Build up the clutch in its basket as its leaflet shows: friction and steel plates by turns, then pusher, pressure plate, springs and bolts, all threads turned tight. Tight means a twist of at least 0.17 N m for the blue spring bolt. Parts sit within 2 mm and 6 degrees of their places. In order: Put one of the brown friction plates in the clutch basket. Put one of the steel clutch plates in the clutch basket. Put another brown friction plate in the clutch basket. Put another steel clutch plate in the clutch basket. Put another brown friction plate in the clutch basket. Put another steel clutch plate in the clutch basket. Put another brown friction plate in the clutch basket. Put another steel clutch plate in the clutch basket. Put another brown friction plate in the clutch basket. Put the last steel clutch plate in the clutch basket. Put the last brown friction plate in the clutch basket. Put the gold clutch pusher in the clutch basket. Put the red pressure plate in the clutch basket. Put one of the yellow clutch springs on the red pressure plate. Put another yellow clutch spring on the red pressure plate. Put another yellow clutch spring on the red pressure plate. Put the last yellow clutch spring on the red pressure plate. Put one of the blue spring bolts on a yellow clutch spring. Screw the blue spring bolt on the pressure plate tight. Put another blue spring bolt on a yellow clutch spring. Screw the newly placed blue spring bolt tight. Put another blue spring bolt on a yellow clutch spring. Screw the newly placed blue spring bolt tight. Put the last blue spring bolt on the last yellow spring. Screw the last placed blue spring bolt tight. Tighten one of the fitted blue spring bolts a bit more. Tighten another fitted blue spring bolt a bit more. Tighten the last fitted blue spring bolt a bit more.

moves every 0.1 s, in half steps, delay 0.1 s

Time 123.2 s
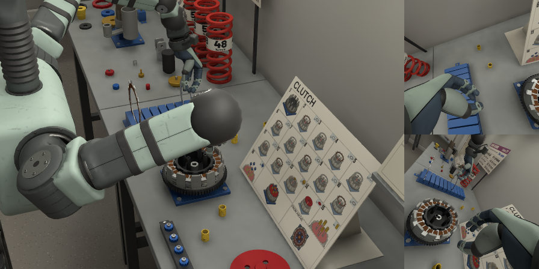C535 R502718546491598517534487593030t513518604i520560605m505561605r492534556e500638453 L485724625482583447436449442012t512473604i520448605m506448605r492466555e418642618

L496488526524522485500
L495490524526522484500
L495490524526522484500
L494488531523524483500
L491490539523524483500
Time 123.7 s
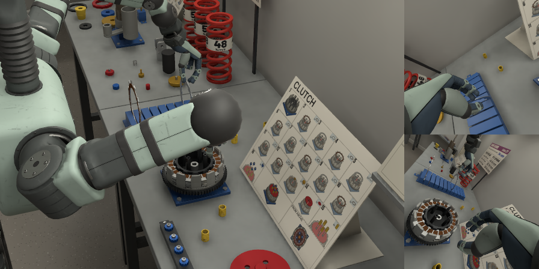C535 R502718545491598517535487593030t513518604i520560605m505561605r492534556e500638453 L485722633486595472418474450012t512473604i520448605m506448605r492466555e410641620

L493492540524522485500
L494496535524522485500
L494500527522520486500
L493504518520518487500
L496510515513512490500
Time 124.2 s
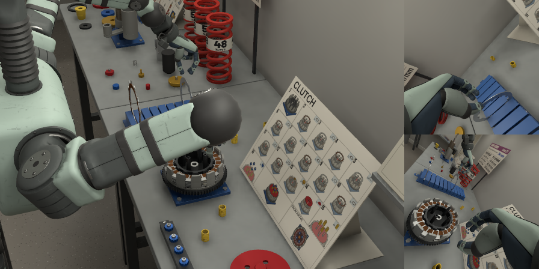C535 R502718546491598517535487593030t513518604i520560605m505561605r492534556e500638453 L484722644497600496406496465012t512473604i520448605m506448605r492466555e400645622

L497516512505506496500
L496512506
hold
hold
hold
hold
